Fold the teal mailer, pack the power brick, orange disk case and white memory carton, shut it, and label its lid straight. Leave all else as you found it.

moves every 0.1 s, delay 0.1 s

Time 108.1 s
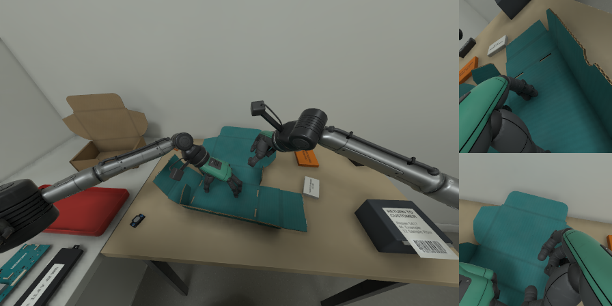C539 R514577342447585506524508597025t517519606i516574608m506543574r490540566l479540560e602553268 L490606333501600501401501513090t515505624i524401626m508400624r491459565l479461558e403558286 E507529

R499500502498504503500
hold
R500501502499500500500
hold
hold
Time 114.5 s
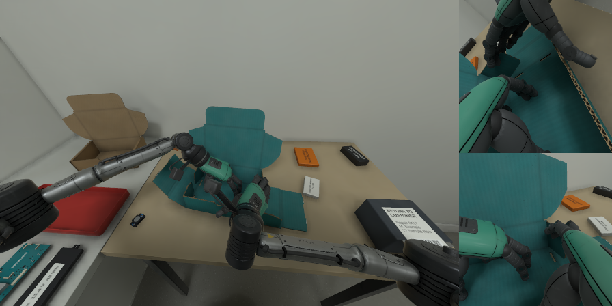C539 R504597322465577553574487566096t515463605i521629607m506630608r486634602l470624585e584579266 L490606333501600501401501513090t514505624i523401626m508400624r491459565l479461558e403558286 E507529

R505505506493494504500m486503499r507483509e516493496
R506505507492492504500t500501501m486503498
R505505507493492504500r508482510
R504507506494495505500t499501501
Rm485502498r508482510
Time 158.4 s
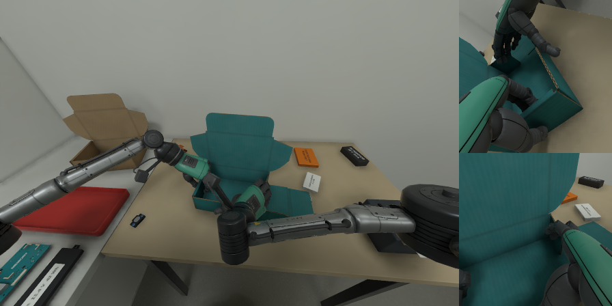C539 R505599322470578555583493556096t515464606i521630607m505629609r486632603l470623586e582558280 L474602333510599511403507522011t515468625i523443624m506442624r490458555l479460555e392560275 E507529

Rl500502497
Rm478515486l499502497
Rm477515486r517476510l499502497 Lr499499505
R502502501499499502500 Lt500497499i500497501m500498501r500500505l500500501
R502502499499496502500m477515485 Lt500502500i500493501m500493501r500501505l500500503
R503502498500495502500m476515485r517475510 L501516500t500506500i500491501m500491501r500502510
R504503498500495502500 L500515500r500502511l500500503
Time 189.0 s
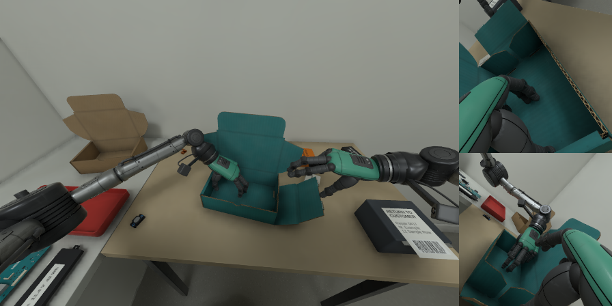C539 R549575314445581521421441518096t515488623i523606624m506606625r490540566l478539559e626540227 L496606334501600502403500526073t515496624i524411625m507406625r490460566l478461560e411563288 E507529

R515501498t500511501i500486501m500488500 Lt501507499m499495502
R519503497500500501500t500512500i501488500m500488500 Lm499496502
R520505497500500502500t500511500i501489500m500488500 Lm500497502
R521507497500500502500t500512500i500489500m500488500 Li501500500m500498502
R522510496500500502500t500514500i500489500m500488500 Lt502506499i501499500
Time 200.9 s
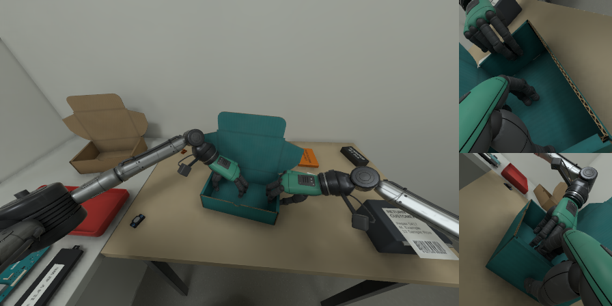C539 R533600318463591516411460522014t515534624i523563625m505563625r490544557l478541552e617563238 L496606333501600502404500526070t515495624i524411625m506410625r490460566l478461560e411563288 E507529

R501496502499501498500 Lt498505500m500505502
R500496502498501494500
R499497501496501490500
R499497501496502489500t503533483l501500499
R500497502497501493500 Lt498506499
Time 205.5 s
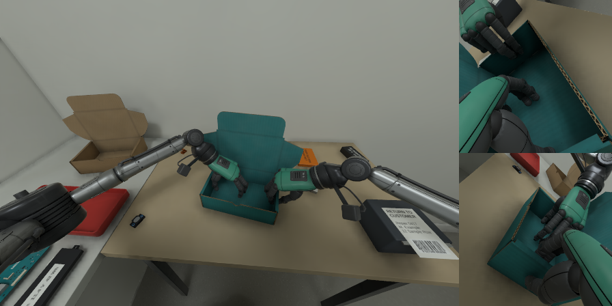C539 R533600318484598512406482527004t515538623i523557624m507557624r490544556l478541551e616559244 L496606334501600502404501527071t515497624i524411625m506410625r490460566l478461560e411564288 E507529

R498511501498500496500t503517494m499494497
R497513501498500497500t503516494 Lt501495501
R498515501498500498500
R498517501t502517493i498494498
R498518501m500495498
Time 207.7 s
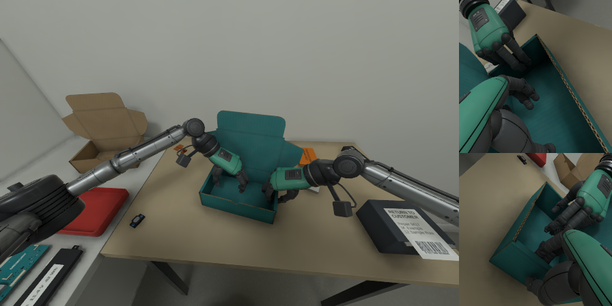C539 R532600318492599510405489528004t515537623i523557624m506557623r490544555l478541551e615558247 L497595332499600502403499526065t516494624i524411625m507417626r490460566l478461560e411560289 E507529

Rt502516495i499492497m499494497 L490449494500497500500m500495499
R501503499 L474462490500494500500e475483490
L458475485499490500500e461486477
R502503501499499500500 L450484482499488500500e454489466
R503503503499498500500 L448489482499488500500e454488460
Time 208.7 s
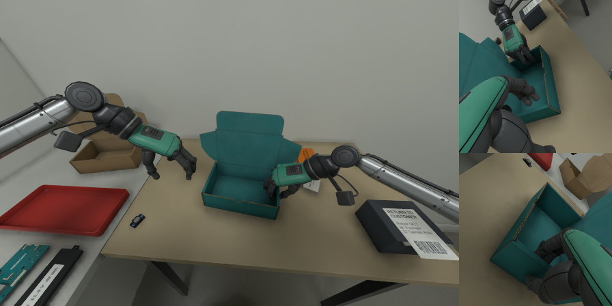C539 R535600323491599509402489518004t515538623i523558625m505558624r490544556l478541551e613559250 L459569318500600502400500495070t515495624i524411625m507411625r490460566l478461560e380543264 E507529

R508503515500491500500
R507503514499492500500 L500501501
R506503513499493500500
R505503509500495500500
R504503506500496500500
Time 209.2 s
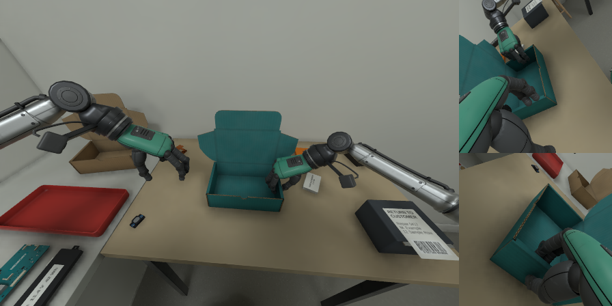C539 R538600329489599507401489504004t515539623i523558625m505558624r490544556l478541551e608560256 L457568317500600501400500493070t515495624i524411625m507411625r490460566l478461560e377540259 E507529

R502503503
hold
hold
hold
Rt501514494i498490496m500493497
L500500501
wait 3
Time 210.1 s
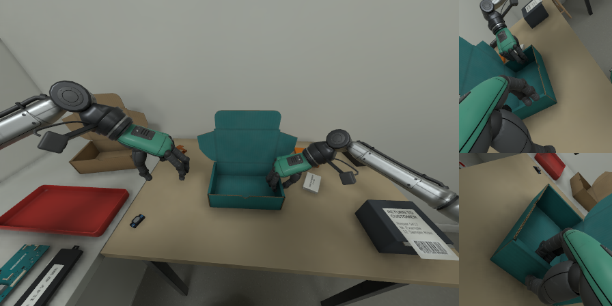C539 R538600331489599507401489501004t515538623i523558625m506558624r490544555l478541551e607561258 L457568317500600501400500493070t515495624i524411625m507411625r490460566l478461560e377540259 E507529

R501503501t500507498i499495499m500497499
R500503501500500499500t500500501i500500501m500499500
Rt500499500i500501500m500501500
Rt500499500i500502500m500502500
R500501500t500498499i500502499m500503500
R501499500i500503500m500503500
R501495500t500489500i500509500m500509501r500498504l501498502
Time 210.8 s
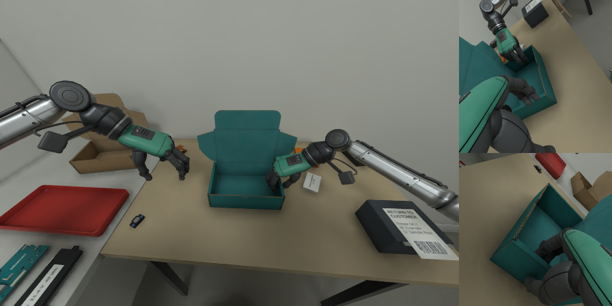C539 R538600331490599507401489501009t515536623i523560625m506560624r490544555l478541551e607560258 L457568317500600501400500493070t515495624i524411625m507411625r490460566l478461560e377540259 E507529

R500490500t500484501i501515501m500515501r500499504l501497503
R500483500t500480501i501518500m500519501r500496505l501499505
R500476500t500480501i501519500m500519501r500499505l500500503
R501465500t500484500i500515500m500515500r500500504l500500502
R504458499r500501504l500500502e504483504
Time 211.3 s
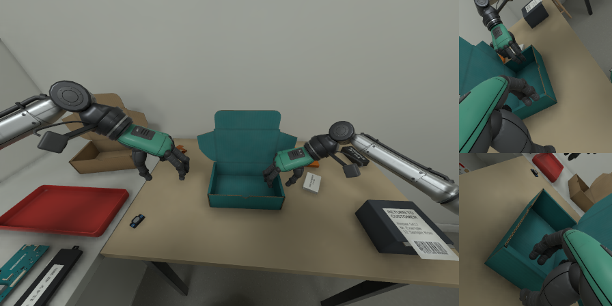C539 R538593331490599507401490501050t515515624i524580625m506581625r490540561l478539556e607558259 L457568317500600501400500493070t515495624i524411625m507411625r490460566l478461560e377540259 E507529

R513461496499502499500t500495500r500499503e508481499
R524468492497504498500r500500502l501500502
R534475489496505497500r500499501l501500502 L500500500
R540482488496506496500r500500501
R541485488496506496500
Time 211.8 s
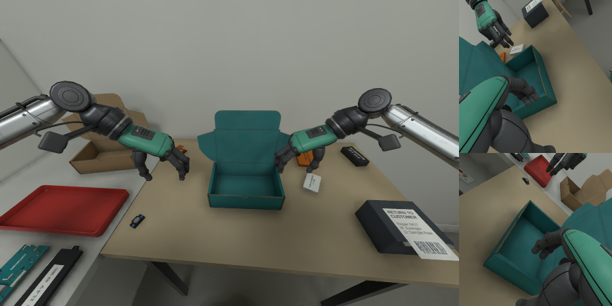C539 R547575328493600504400492506070t515504624i524589626m506589625r490541566l479539558e612550256 L457569317500600501400500493070t515495624i524411625m507411625r490460566l478461560e377540259 E507529

R540486489496506496500l500500501
R533489491496505496500
R523492493497503497500
R512496496
hold
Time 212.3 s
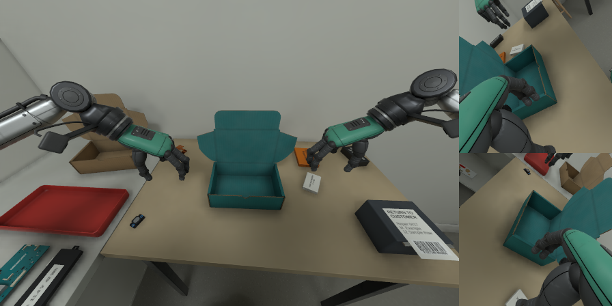C539 R566569322499600499401499516070t515504624i524589626m506589625r490540566l479539560e618546248 L457569317500600501400500493070t515495624i524411625m507411625r490460566l478461560e377540259 E507529

hold
hold
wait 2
R500499498
hold
hold
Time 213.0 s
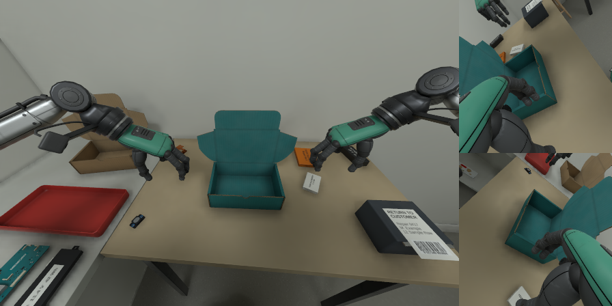C539 R567568322500600498401500516070t515504624i524589626m506589625r490540566l479539560e618545248 L457569317500600501400500493070t515495624i524411625m507411625r490460566l478461560e377541259 E507529

hold
E497500
E481500
E452500
E422500
E406500
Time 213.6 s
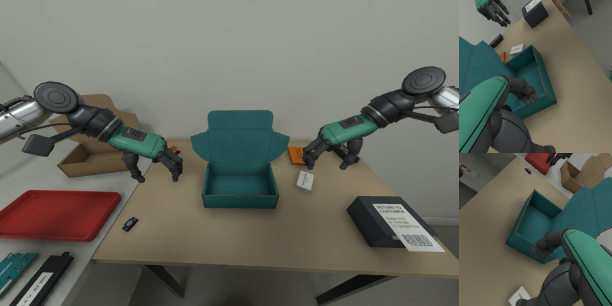C539 R560568326500600498400500509070t515504624i524589626m506589625r490540566l479539560e617545256 L451569314500600501401500486070t515495624i524411625m507411625r490460566l478461560e375540251 E503529

E411500
E437501
hold
hold
hold
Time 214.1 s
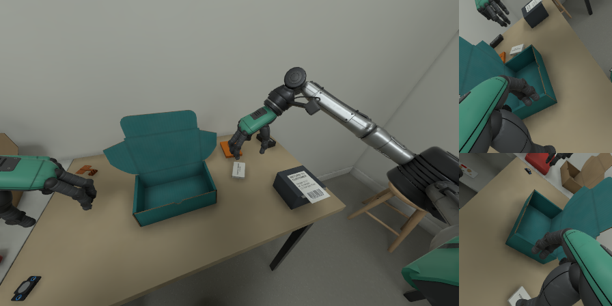C539 R518569342501600498405500470070t515504624i524589626m506589625r490540566l479539560e596546298 L421569289499600501414500449070t515495624i524411625m507411625r490460566l478461560e375541202 E480529

hold
hold
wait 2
B499497503
B497490511
B494482520
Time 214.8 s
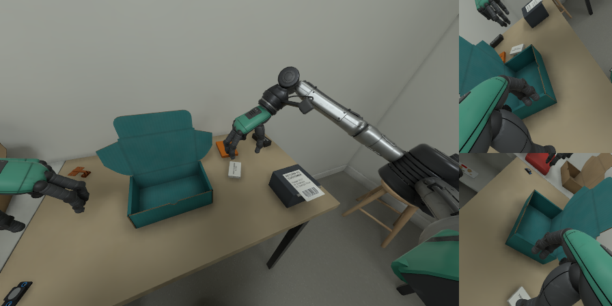C539 R516569342501600498405500469070t515504624i524589626m506589625r490540566l479539560e596546299 L420569288500600501415500448070t515495624i524411625m507411625r490460566l478461560e376541200 E479529

B492474529
B490466537
B489460545
B487455550
B486451555
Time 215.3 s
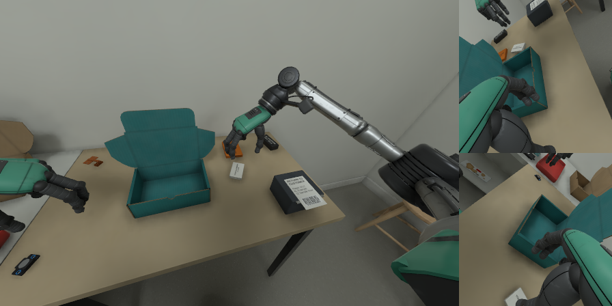C539 R516569342501600498405500469070t515504624i524589626m506589625r490540566l479539560e595546298 L420569288499600501415500448070t515495624i524411625m507411625r490460566l478461560e373541202 E479529

B486448558
B486447559
B485447559
B485448558
B486451555
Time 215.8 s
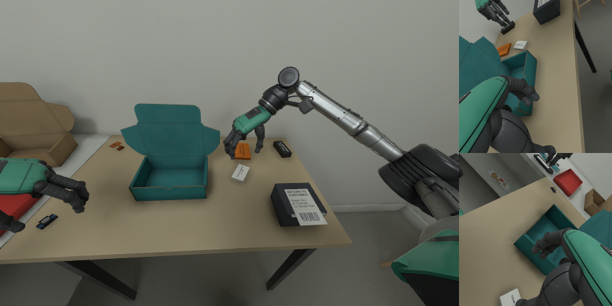C539 R516569342501600498405500469070t515504624i524589626m506589625r490540566l479539560e594546298 L420569288499600501415500448070t515495624i524411625m507411625r490460566l478461560e372541203 E479529

B488455550
B489460545
B490466538
B492473530
B494481521
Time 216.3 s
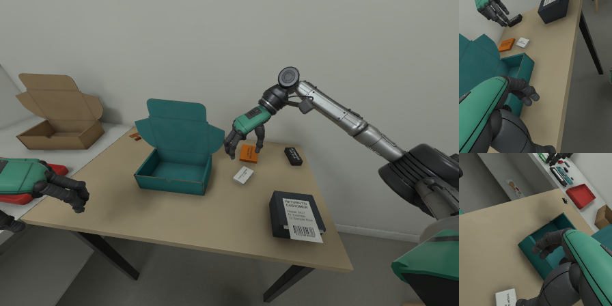C539 R516569342500600498405500469070t515504624i524589626m506589625r490540566l479539560e594546299 L420569288499600501415500448070t515495624i524411625m507411625r490460566l478461560e374541201 E479529

B497490512
hold
L498500500500500500500
L498500500
hold
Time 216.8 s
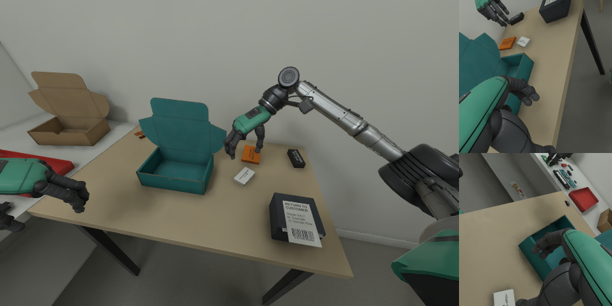C539 R516569342501600498405500469070t515504624i524589626m506589625r490540566l479539560e596546300 L420569288499600501415500448070t515495624i524411625m507411625r490460566l478461560e376541200 E479529

hold
hold
hold
hold
Ri500501500
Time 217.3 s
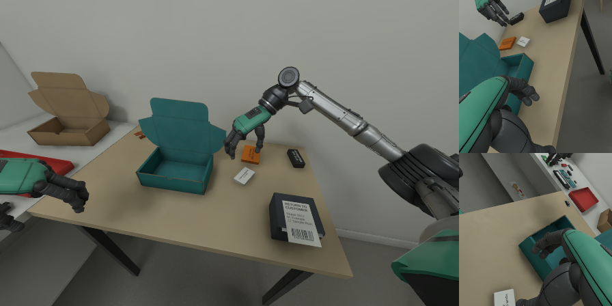C539 R516569342501600498405500469070t515504624i524589626m506589625r490540566l479539560e595546300 L420569288499600501415500448070t515495624i524411625m507411625r490460566l478461560e376541200 E479529

Rt500497500i500505500m500502500r500499503
Rt500491500i499510500m499508501r499500521l502496511
Rt500486499i498511500m499513501r497523548l500507536
Rt500487499i498511499m498514500r496550552l495538547
Rr498564532l491566530
Ri499503499r500540510l493553510
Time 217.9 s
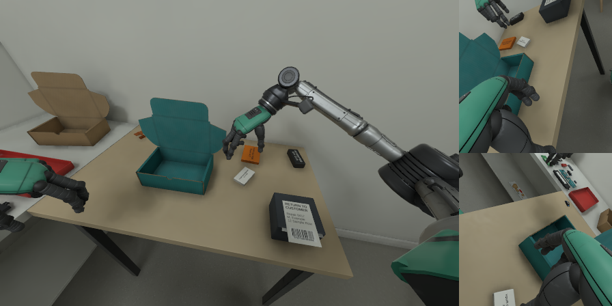C539 R516569342501600498405500469096t515491624i522603625m505602626r488559614l478545596e595546300 L420569288499600501415500448070t515495624i524411625m507411625r490460566l478461560e376541200 E479529

Rr501519499l498529495
Rm500501500r501509498l500510495
Rr500507498l500506497
R505500503501501500500t500509501i500495501m500495500r500497499l500496502
R515501509502502500500t500515501i500489501m500489500r500489500
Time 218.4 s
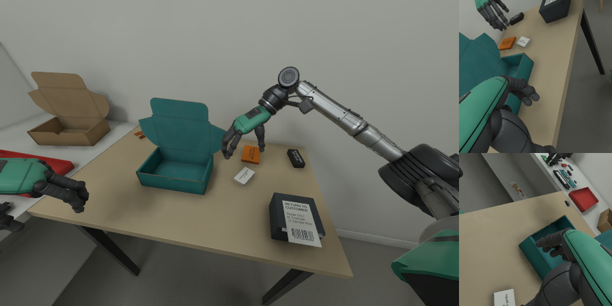C539 R516569342501600498405500469096t515488623i521605624m504606625r488605622l472601604e595546300 L420569288499600501415500448070t515495624i524411625m507411625r490460566l478461560e376541200 E479529

R526503515504504500500t500514501i500488501m500488500r500488500l500491504
R536504521506505501500t500505500i500490500m500488500r500490500l500496502
R542504525507506501500t500503500i500496500m500495500r500495500l500497501
R544505526507506500500t500502500i500501500m500501500r500497500l500498501
R543505526507506500500t500508500i500499500m500501500
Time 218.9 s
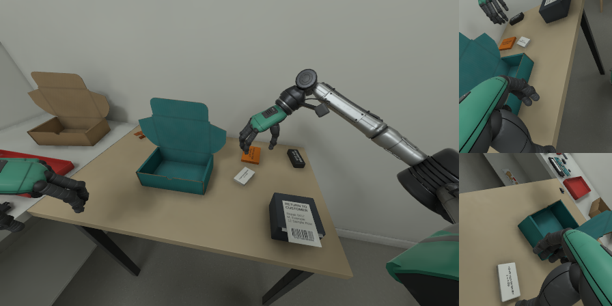C539 R530570351500600506403501476073t515502624i521591626m504591625r488591622l472593608e602544294 L420569288499600501415500448070t515495624i524411625m507411625r490460566l478461560e376541200 E479529

R542505526506506500500t500501500i500499500m500498500
R543504526507506501500t500504500m500498500
R543505525507506500500t500497500i500499500m500497500
R543505525507506500500i500499500e507494493
R542505526507506500500
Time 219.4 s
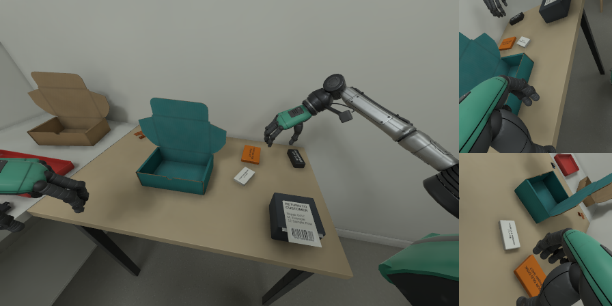C539 R553573365500598518401502487068t515507624i521590626m504591625r488590622l472591609e608543289 L420569288499600501415500448070t515495624i524411625m507411625r490460566l478461560e376541200 E479529

R542505526507506500500
R542506526507506500500
R541511524507506500500
R536520522506505500500
R526526516504504500500
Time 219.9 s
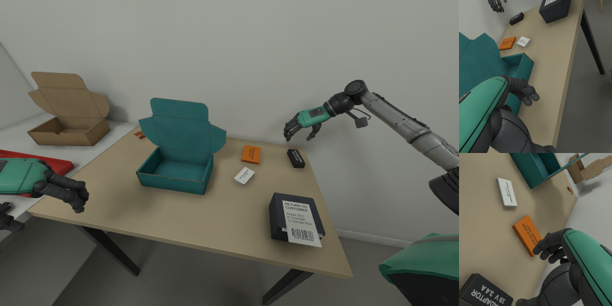C539 R576577380502595530400502499070t515505624i521590626m504589625r488590622l472591609e609542288 L420569288499600501415500448070t515495624i524411625m507411625r490460566l478461560e376541200 E479529

R512527508
R503521502
hold
R500502499
hold
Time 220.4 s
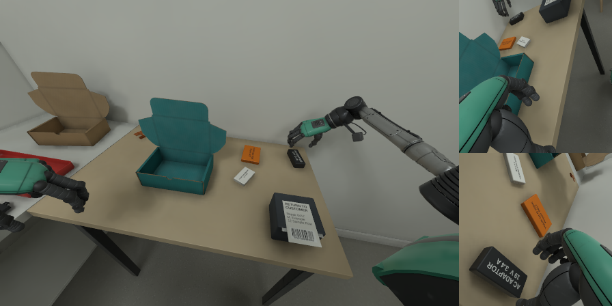C539 R583588384503594533400502503070t515505624i521590626m504589625r488590622l472591609e607545289 L420569288499600501415500448070t515495624i524411625m507411625r490460566l478461560e376541200 E479529

hold
R500510500
R500521499501499500500
R501529499501498500500
R501529499500498500500
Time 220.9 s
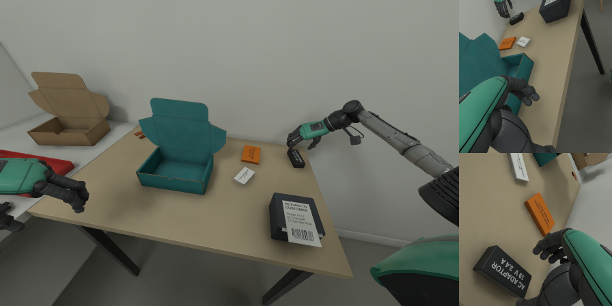C539 R583592384503594534400502502070t515505624i521590626m504589625r488590622l472591609e608546288 L420569288499600501415500448070t515495624i524411625m507411625r490460566l478461560e376541200 E479529

R500525499e497504502
R500518499
R501511500
R500509499
R500505500
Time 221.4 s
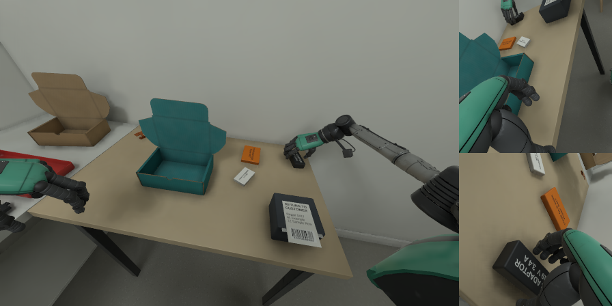C539 R583604384502594534400502500070t515505624i521590626m504589625r488590622l472591609e606549289 L420569288499600501415500448070t515495624i524411625m507411625r490460566l478461560e376541200 E479529

hold
hold
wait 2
R500499500t500503500i500498500m500497500r500497500l500497501
Rt500508500i500493500m500492500r500492500l500492501
Rt500512500i500489500m500488500r500488500l500488500
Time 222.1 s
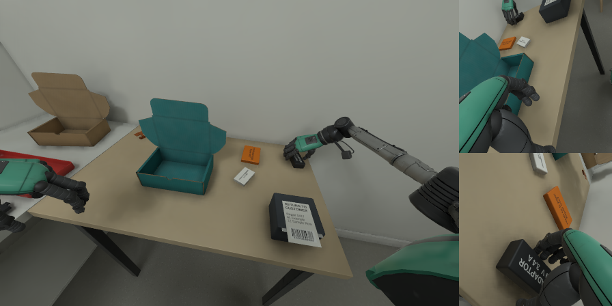C539 R583605384502594534400502500067t515506624i521589626m504588625r488588622l472590609e606550289 L420569288499600501415500448070t515495624i524411625m507411625r490460566l478461560e376541200 E479529

Rt500511500i500489500m500488500r500488500l500490500
Rt500510500i500489500m500489500r500489500l500491499
Rt500502500i500495500m500499500r500495500l500495500
Rt500497500i500495500r500496500
Rt500507499i500497499m500498499r500499500l500497500
Rt501516497i500493498m500494498r500498500
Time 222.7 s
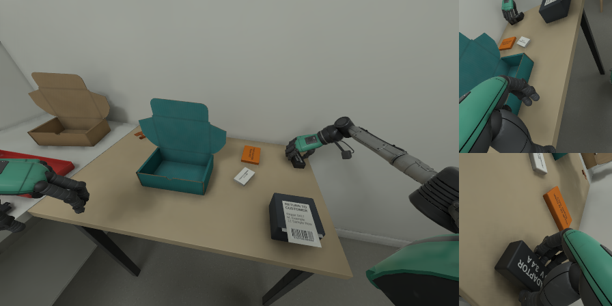C539 R583605384502594534400502500045t515516625i521575626m504576626r488574622l472574609e606550289 L420569288499600501415500448070t515495624i524411625m507411625r490460566l478461560e376541200 E479529

Rt502524495i500491498m500492498r500498499
Rt501521496m500494499r500497499
Rt501522495i500488498m500493499l500498500
hold
hold
R500486500
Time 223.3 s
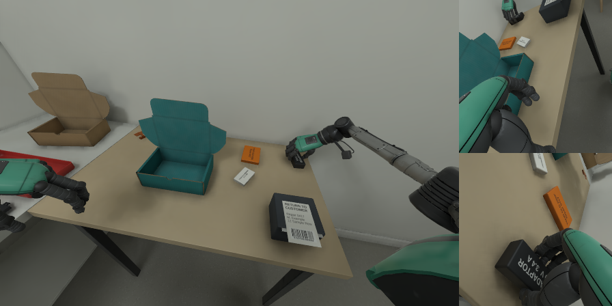C539 R583605384502594534400502500040t516519624i521574625m504574625r488574622l472571609e606550289 L420569288499600501415500448070t515495624i524411625m507411625r490460566l478461560e376541200 E479529

R500471500
R499455500
R497448497
R489448492
R479456486500501500500
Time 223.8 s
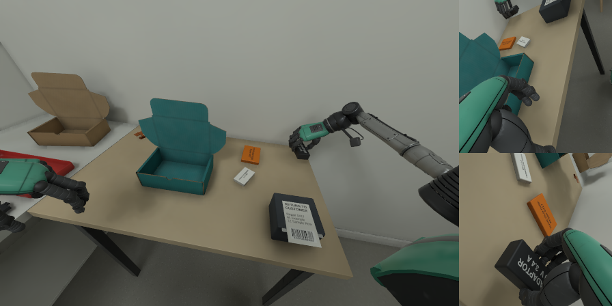C539 R583589384502594534400502500040t516519624i521575625m504574625r488574622l472570609e608545288 L420569288499600501415500448070t515495624i524411625m507411625r490460566l478461560e376541200 E479529

R467471479t499521495
R458486473500501500500
R454496470500502501500
R454498470
R454499470499501501500
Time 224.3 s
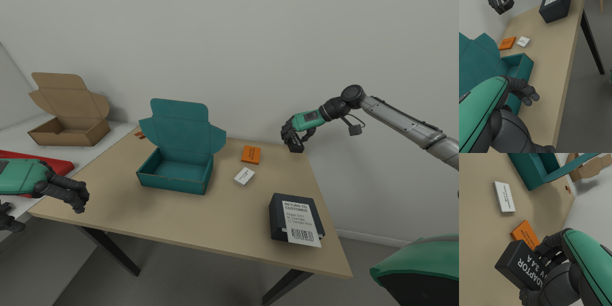C539 R565576372503594534400503503040t515519624i521574625m504574625r488574622l472570609e614539281 L420569288499600501415500448070t515495624i524411625m507411625r490460566l478461560e376541200 E479529

R453499470499501500500
R453500470500501500500
R454499470500501501500
R454499470500502501500
R453499471e494504510
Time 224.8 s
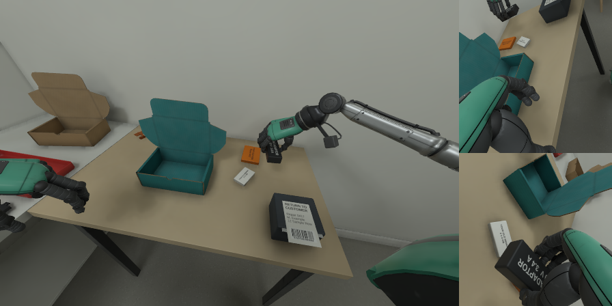C539 R540577356504594533400503505040t515519624i521574625m504574625r488574622l472570609e616538278 L420569288499600501415500448070t515495624i524411625m507411625r490460566l478461560e376541200 E479529

R451499475500501500500e487510518
R449498480500501500500e482515524
R447499486500502501500e473520530
R446500492500502501500e466522533
R445499498e459520534
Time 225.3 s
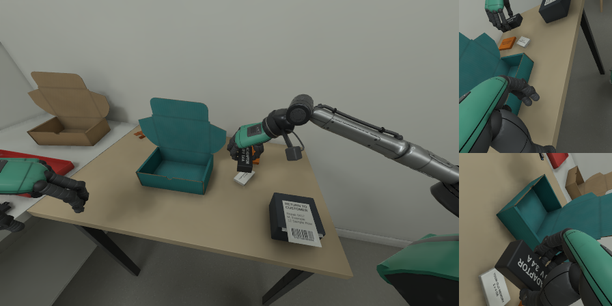C539 R514576344505594533400503508040t515519624i521574625m504574625r488574622l472570609e608544289 L420569288499600501415500448070t515495624i524411625m507411625r490460566l478461560e376541200 E479529

R446500503500501500500e454516533
R446500505500502500500m501492498e453513529
R445500506e450509526
R445499507500502500500
R446500507
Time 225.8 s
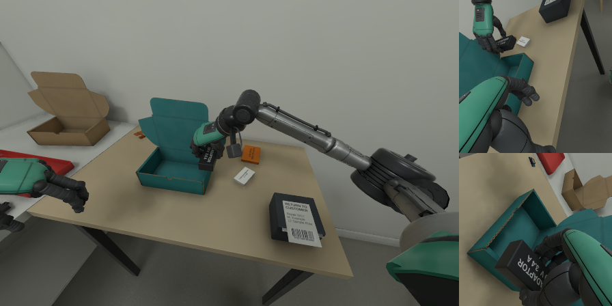C539 R485577346506594532401503511040t515519624i521574625m504574625r488574622l472570609e583552305 L420569288499600501415500448070t515495624i524411625m507411625r490460566l478461560e376541200 E479529

R446500507501501501500
R447501507501502501500
R447504508
R451507509
R466515508501501500500
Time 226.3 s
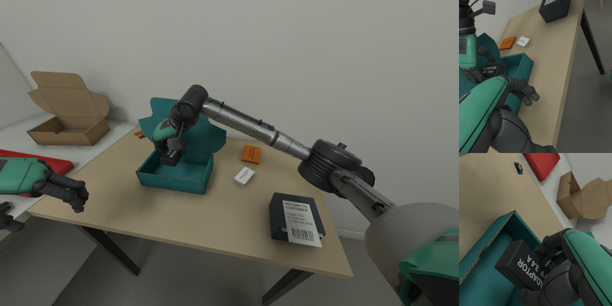C539 R456578350508594532401503514040t515518624i521574625m504574625r488574622l472570609e555553312 L420568288499600501415500448070t515495624i524411625m507411625r490460566l478461560e376541200 E479529

R482519507
R495514505
hold
hold
hold
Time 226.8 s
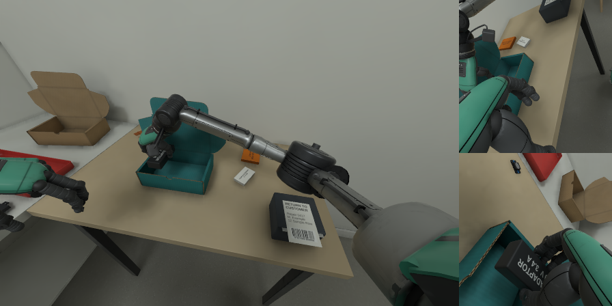C539 R446584352508594533401503515040t515518624i521574625m504574625r488574622l472570609e545554311 L420569288499600501415500448070t515495624i524411625m507411625r490460566l478461560e376541200 E479529

R501511503500499500500
R502524506
R503533505t498521496e504511497
R502534502e504511496
R501530499
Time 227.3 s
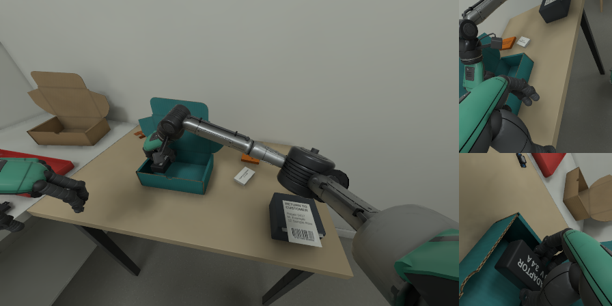C539 R447593354508594533401503514041t515518624i521574625m504574625r488574622l472570609e546557311 L420569288499600501415500448070t515495624i524411625m507411625r490460566l478461560e376541200 E479529

R499523498
R499515499
R500508500t501522495i499490498r501497499
R501503500
hold
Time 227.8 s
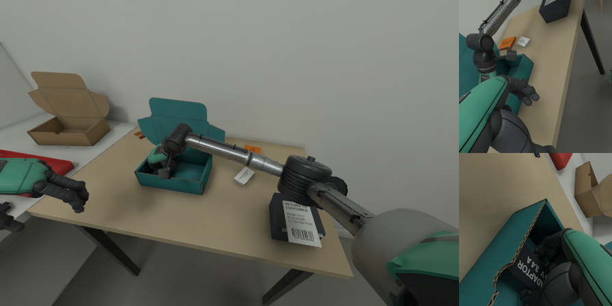C539 R447604354508594533401503514041t514518624i521574625m505574625r488574622l472570609e546562309 L420569288499600501415500448070t515495624i524411625m507411625r490460566l478461560e376541200 E479529

hold
R500500500t500511498i500495499m500496499r500499500
Rt499500500i501500500m500499500r499500500
Rt500499500i500501500m500501500r500501500l500501500
Rt500499500i500502500m500502500r500502500l500502500
Rt500499500i500502500m500503500r501503500l500503500
Rt500498500i500503500m500503500r500503500l500504500
Rt500495500i500506500m500508500r500506500l501509500
